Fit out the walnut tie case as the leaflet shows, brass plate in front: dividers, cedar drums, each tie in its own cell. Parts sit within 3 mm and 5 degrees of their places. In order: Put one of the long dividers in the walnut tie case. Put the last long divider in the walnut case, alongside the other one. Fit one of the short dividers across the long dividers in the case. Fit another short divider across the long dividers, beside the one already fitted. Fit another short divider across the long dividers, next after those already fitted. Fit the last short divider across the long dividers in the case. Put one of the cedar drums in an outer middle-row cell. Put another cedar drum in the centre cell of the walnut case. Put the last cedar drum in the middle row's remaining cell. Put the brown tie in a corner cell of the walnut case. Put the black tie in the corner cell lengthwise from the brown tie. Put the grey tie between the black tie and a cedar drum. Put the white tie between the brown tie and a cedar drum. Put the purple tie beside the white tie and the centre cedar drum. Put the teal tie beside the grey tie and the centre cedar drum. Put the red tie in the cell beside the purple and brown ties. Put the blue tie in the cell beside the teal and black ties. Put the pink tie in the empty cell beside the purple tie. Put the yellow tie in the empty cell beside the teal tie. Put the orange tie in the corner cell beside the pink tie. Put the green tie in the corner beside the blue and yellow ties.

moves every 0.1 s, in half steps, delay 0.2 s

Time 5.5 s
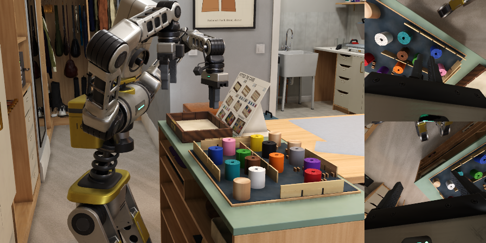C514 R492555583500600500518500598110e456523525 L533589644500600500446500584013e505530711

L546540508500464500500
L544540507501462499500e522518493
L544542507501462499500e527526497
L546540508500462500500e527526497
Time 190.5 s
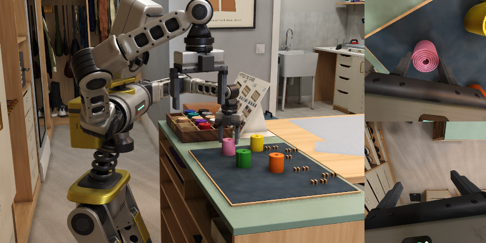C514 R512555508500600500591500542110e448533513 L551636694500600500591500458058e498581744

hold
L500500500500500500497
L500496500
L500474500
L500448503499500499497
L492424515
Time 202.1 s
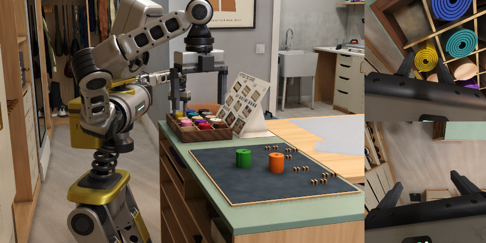C514 R512555508500600500591500542110e448533513 L499635810500600500591500458048e454581754

hold
hold
L500500500
hold
hold
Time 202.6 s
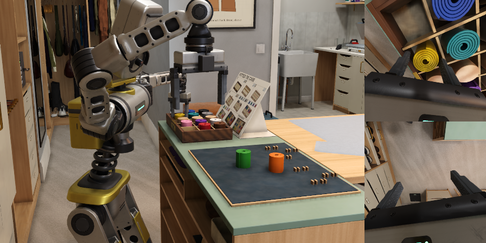C514 R512555508500600500591500542110e448533513 L499635810500600500591500458066e454581754

L500474500
L504452493500500500503
L519452463
L538468432
L550484413e473508497
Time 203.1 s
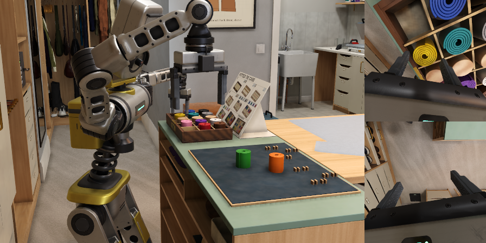C514 R512555508500600500591500542110e448533513 L501628807500600500591500458069e452579753

L551494406
L552500405
L553502403
L555502402
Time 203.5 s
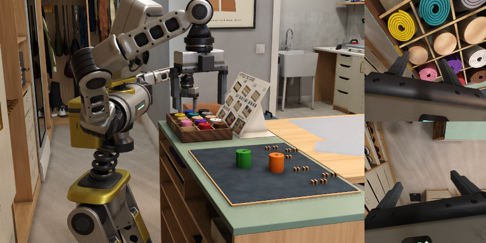C514 R512555508500600500591500542110e447533513 L511625788500600501591501458069e448580753

L553500403
L553500403e530504505
L553500403e536508505
L553500403
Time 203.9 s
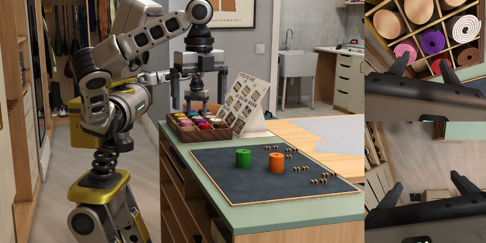C514 R512555508500600500591500542110e447533513 L523625767500600500591501459069e452580753

L554500406
L554500406
L552500405
L553500403
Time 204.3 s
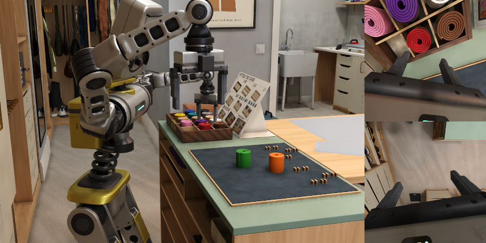C514 R512555508500600500591500542110e448533513 L534625747500600500591500459069e463580754

L555500404
L554500406
L552500405
L552500405
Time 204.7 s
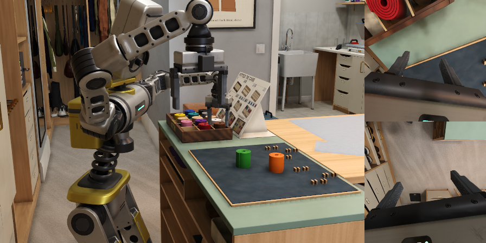C514 R512555508500600500591500542110e448533513 L545625726500600500591500459069e478580752

L554500406e583498466
Re499496499 L554500406e583494461
L552500405e581496454
L552500405e578498448
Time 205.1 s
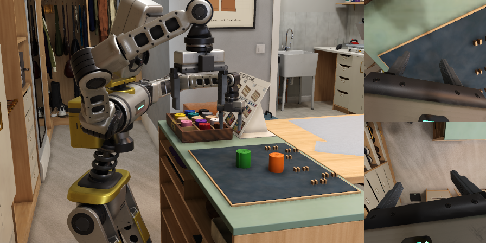C514 R512555508500600500591500542110e447533513 L557625706500600500591500459069e497580745

L554500406
L554500406
L552498405
L552500405
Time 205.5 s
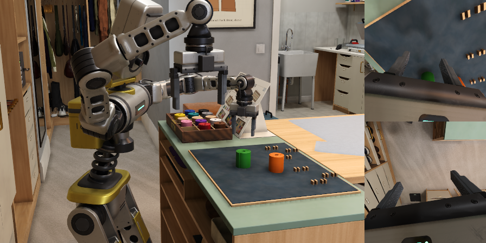C514 R512555508500600500591500542110e447533513 L568625686500600500591500459069e514579732

L554500406
L554500406
L554500406
L554500406
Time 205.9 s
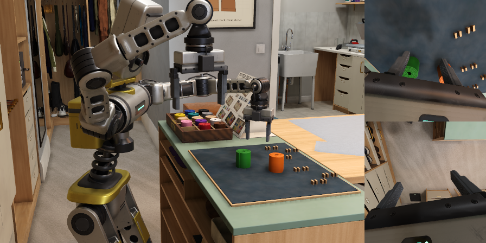C514 R512555508500600500591500542110e447533513 L579625665499600500591500459069e527579714

L550500410
L539502428
L530504451
L516504476
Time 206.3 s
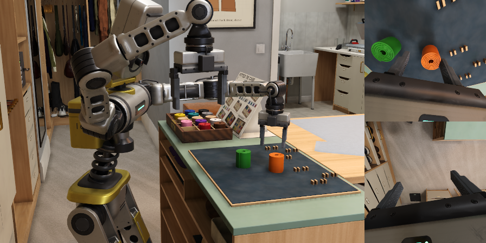C514 R512555508500600500591500542110e447533513 L589626647499600500591501458069e534578693

L507502493
hold
hold
L496520499
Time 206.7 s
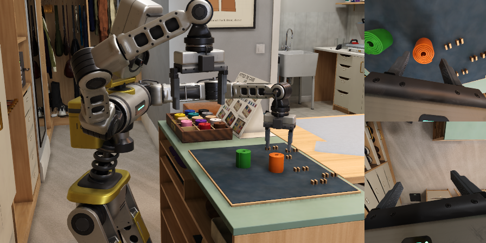C514 R512555508500600500591500542110e447533513 L591626644500600500591500459069e535578688

L493542499500502500497
L496548502
L499538501500502500497
L500522500500500500500
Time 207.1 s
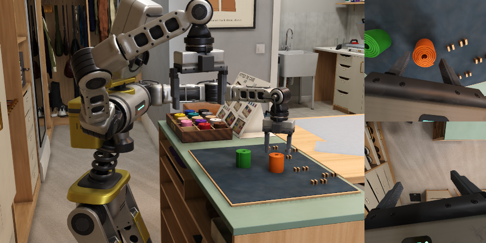C514 R512555508500600500591500542110e447533513 L591633643500600500591500458066e535581690

L500508500500500500497
L500500500
L500498500500500500497
hold
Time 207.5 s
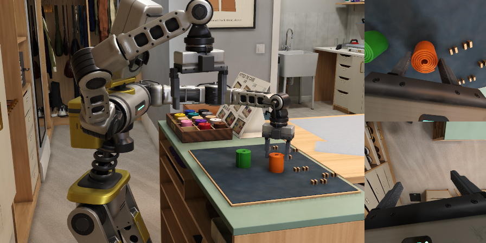C514 R512555508500600500591500542110e447533513 L591636643500600500590500457062e535583690

L500500500500500500497
hold
L500500500500500500497
hold
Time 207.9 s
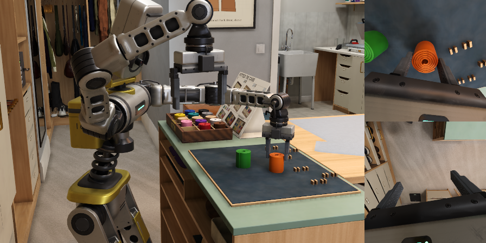C514 R512555508500600500591500542110e447533513 L591636643500600500590500457055e535583690

L500496500
L500476500500500500497
L497448503
L490424515
L478414531500500500497
L461434556
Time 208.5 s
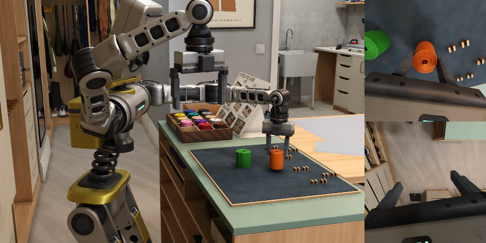C514 R512555508500600500591500542110e447533513 L590628644500600500590500457053e535578691

L447464576
L439488587
L435496589499500501497
L435500589e448504595
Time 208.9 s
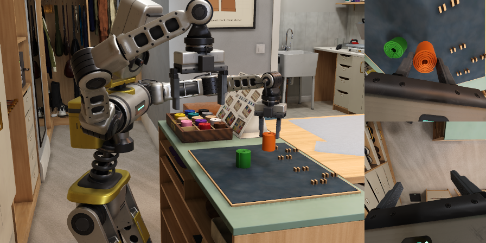C514 R512555508500600500591500542110e447533513 L581616657501600500590499457051e529575710

L435502589e438498592
L435502589e434502583
L435502589
L436502590501500501497
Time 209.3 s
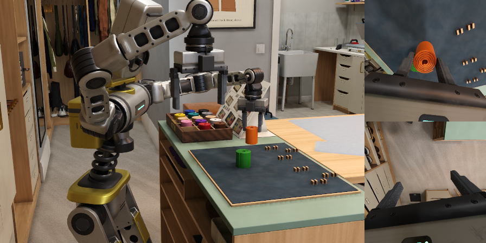C514 R512556508500600500591500542110e448533513 L568616676501600499591499458049e516576730

L436502590
L438500589
L436500588
L435500589
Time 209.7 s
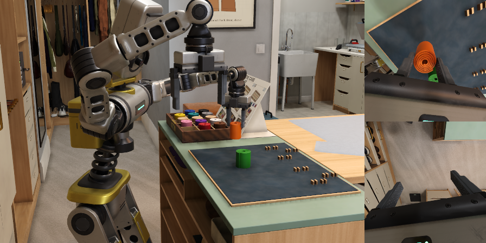C514 R512555508500600500591500542110e447533513 L554616695501600500591499458048e499578744

L435500589
L438500589
L439500587
L438500589
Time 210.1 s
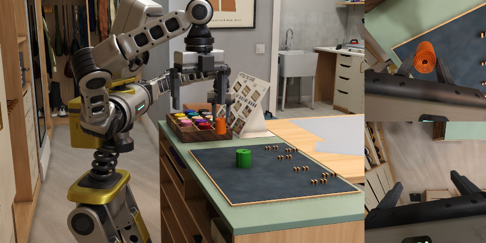C514 R512555508500600500591500542110e447533513 L540616714500600500591499458048e478579752

L438500589500498500500e407512509
L438500589e413514498
L438500589e418500497
Re499496499 L439500587e416474490
